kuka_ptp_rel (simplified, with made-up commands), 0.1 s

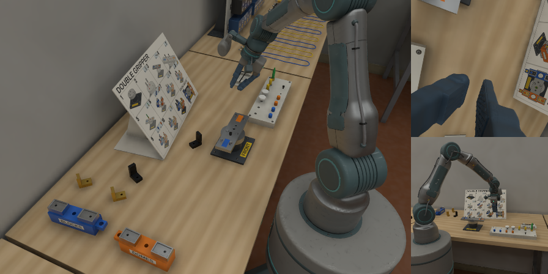R joints 35 23 107 23 39 25, 529 -271 1008, 31 8 -95, 92 22 32, 14. Torso joints 174. Base. Camera 11 661 1695, 42 -61 -67, -81 -59 3

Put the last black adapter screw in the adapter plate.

PTP_REL {A1 2.18, A2 1.11, A3 -1.48, A4 0.24, A5 0.97, A6 -2.17}
